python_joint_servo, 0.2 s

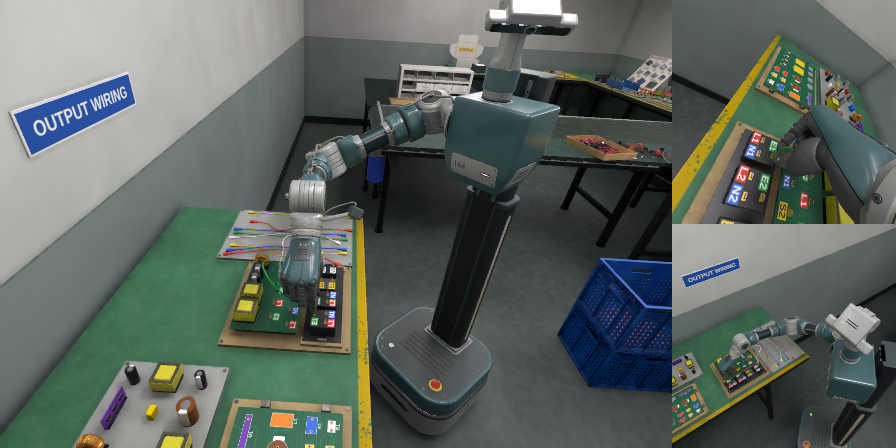R joints 62 27 -61 85 65 -61 8, 621 25 881, -4 13 -99, 74 67 6, 0, tips 15 37 125, 16 56 126, 6 43 74, -10 41 66, -21 39 59. Torso joints 653. Base. Camera 942 457 1425, -55 -64 -54, -78 62 5
arm.servo_j([1.074, 0.474, -1.065, 1.484, 1.132, -1.059, 0.142])
arm.gripper.move(0.000)
arm.move_thumb(0.015, 0.037, 0.125)
arm.move_index(0.016, 0.056, 0.126)
arm.move_middle(0.006, 0.043, 0.074)
arm.move_ring(-0.010, 0.041, 0.066)
arm.move_little(-0.021, 0.039, 0.059)
torso.move(0.653)
base.move(0.000, 0.000, 0.000)

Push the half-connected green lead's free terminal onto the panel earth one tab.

arm.move_thumb(0.015, 0.040, 0.123)
arm.move_index(0.017, 0.049, 0.124)
arm.move_middle(0.006, 0.043, 0.073)
arm.move_ring(-0.010, 0.041, 0.065)
arm.move_little(-0.022, 0.039, 0.059)
